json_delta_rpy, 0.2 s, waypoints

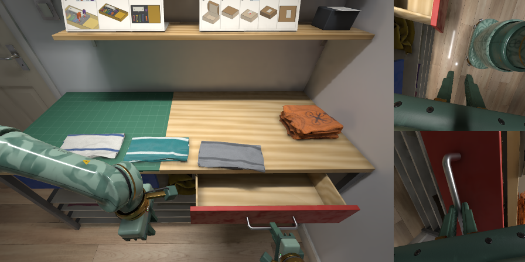R 360 -283 681, 87 -1 -49, 49 1 87, 12. L 309 122 876, -1 -13 -99, -100 0 1, 22. Base. Head 0 43. Camera 154 0 1369, 73 0 -68, 0 -100 0

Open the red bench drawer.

{"right": {"position": {"x": -8.7, "y": 0.9, "z": 2.5}, "rotation": {"roll": 0.2, "pitch": -0.2, "yaw": 0.1}, "grip": 0.00}, "left": {"position": {"x": -0.5, "y": 0.5, "z": 0.2}}, "head": {"pan": 0.0, "tilt": 0.1}}
